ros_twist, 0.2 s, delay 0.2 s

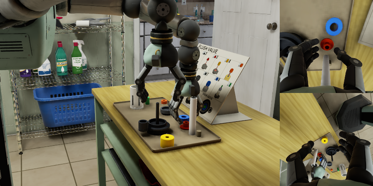R 438 -167 208, -1 2 -100, -96 28 1, 70, tips 0 -45 145, 23 43 146, 0 43 146, -23 43 146. L 580 58 49, 0 0 -100, 100 8 0, 41, tips 0 30 145, 23 -29 147, 0 -29 147, -23 -29 147. Base. Camera 270 -998 469, 13 95 -29, 99 -13 -1

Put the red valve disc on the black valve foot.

right_twist: {linear: {x: -0.001, y: 0.000, z: 0.002}, angular: {x: 0.00, y: 0.00, z: 0.00}}
right_gripper: {position: 0.071}
right_thumb: {thumb_x: 0.000, thumb_y: 0.000, thumb_z: 0.000}
right_index: {index_x: 0.000, index_y: 0.000, index_z: 0.000}
right_middle: {middle_x: 0.000, middle_y: 0.000, middle_z: 0.000}
right_ring: {ring_x: 0.000, ring_y: 0.000, ring_z: 0.000}
left_twist: {linear: {x: 0.001, y: -0.002, z: -0.016}, angular: {x: 0.00, y: 0.00, z: 0.00}}
left_gripper: {position: 0.025}
left_thumb: {thumb_x: 0.000, thumb_y: 0.004, thumb_z: -0.007}
left_index: {index_x: 0.000, index_y: -0.012, index_z: -0.005}
left_middle: {middle_x: 0.000, middle_y: -0.012, middle_z: -0.005}
left_ring: {ring_x: 0.000, ring_y: -0.012, ring_z: -0.005}
cmd_vel: {linear: {x: 0.000, y: 0.000}, angular: {z: 0.00}}
